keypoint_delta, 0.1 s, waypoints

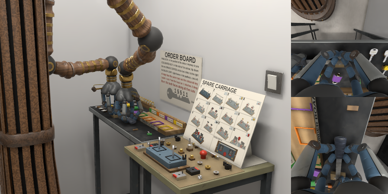R -91 572 1929, 5 100 4, -97 4 24, 36, tips 0 -31 176, 26 7 176, 4 25 176, -24 -7 175. L -191 563 2046, 1 100 0, -95 1 30, 10, tips 0 10 179, 12 -1 179, 0 -20 179, -21 1 179. Base. Camera 598, 0 23 97, 100 0 0

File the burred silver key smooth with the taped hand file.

R482502536486501503514499497t501519489i482478489m481477486r519521489 L501500500508500497489500503t500487492i478501486m500522487r520499488 B500500500
